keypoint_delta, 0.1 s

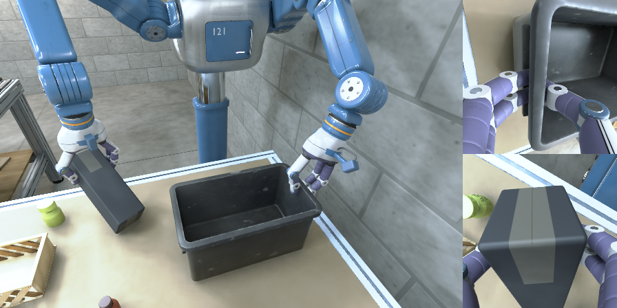R -333 393 469, -15 98 13, 64 0 76, 64, tips 0 -45 145, 12 36 146, -12 37 147. L 154 391 408, -38 91 -13, -87 -41 -29, 1, tips 0 5 144, 12 -13 146, -12 -13 145. Camera 516, 1 59 81, 100 -1 0

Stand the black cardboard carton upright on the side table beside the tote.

R518484486509499511489500489t500512499i500490499m500490499 L501500500503502502495499499t500492496i500506498m500504499
